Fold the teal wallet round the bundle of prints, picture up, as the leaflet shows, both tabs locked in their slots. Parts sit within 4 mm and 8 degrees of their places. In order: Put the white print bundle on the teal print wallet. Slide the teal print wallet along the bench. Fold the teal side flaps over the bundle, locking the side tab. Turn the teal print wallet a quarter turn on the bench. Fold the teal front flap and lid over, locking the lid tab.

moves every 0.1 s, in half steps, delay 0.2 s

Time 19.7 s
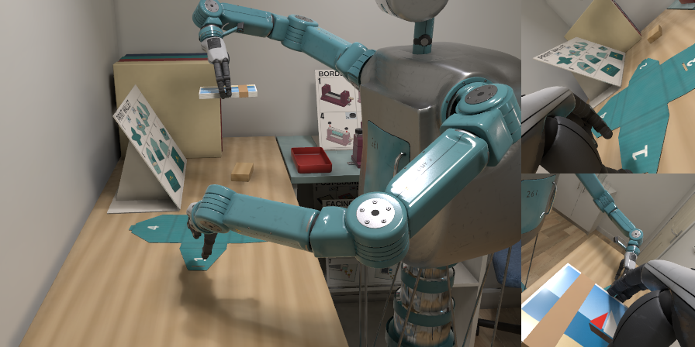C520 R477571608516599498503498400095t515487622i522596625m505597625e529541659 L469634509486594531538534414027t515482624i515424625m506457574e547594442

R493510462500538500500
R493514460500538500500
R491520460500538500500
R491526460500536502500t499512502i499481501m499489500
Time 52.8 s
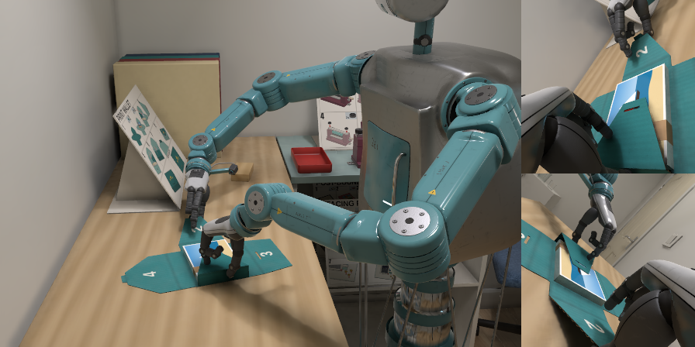C520 R462641549496590456492456410034t515513624i515580626m507544574e508578637 L479640497487599508582515445028t515483624i515423625m506457574e557593430

R507464482
R511454472500498500500
R515450459
R520458445500494500500
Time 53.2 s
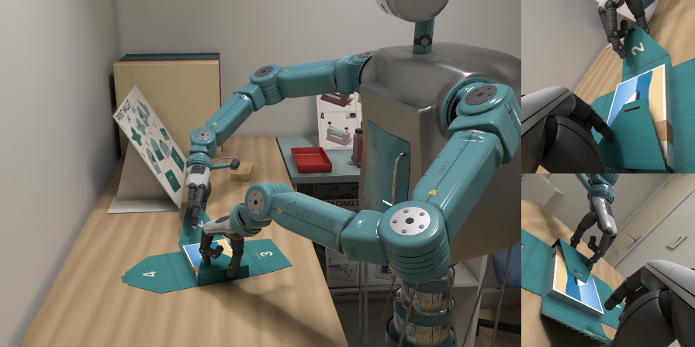C520 R464636545496591460492459409034t515513624i515580626m507544574e506573636 L479640497487599508582515445028t515483625i515424626m506457574e557593430

R524472439500490500500 Li500501499
R524486437498490500500 L502504498502500502500t500500499
R524498439498490498500t501501500 L502502498504502504500
R522508445496494500500 L502498498504502506500
